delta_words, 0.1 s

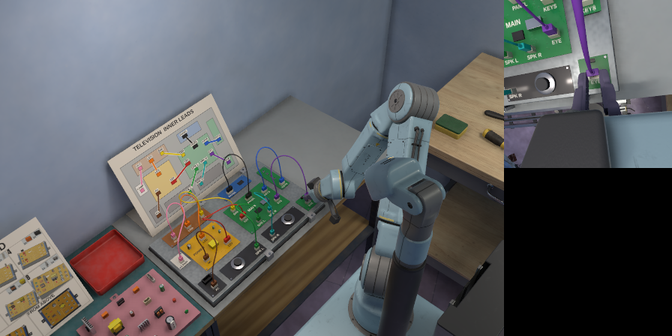R 85 1275 1116, -46 76 46, 70 0 71, 15. Base. Camera 1343, -5 71 70, 100 7 0

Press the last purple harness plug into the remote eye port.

R down 4 near 1 tipaway 0 close 15
